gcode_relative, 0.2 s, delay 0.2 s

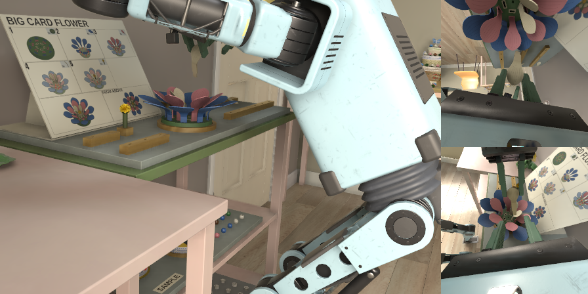R 388 -69 1031, 19 79 -58, 92 6 39, 40. L 394 30 1021, 16 -72 -68, 96 -4 27, 33. Base. Camera -244 1119 1085, 44 -86 -25, -88 -47 5

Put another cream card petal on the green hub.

T1 G91 G1 X0.2 Y-17.6 Z-5.8 A-8.1 B1.8 C-0.2 S39.9
T2 G91 G1 X4.0 Y-5.3 Z-10.3 A7.0 B3.5 C2.0 S29.9
